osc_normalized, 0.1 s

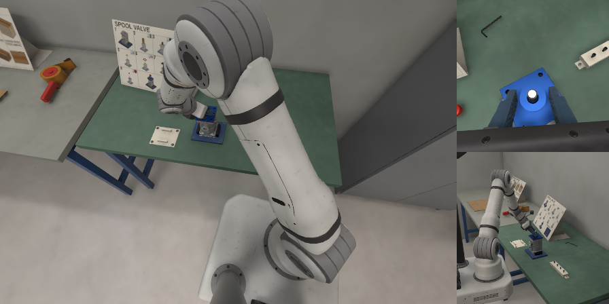R 459 402 161, 59 -20 -78, -31 -95 2, 44. Camera -14 168 767, 45 13 -88, 28 -96 0

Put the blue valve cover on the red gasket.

[0.000, 0.000, 0.000, 0.000, 0.000, 0.000, 0.12]
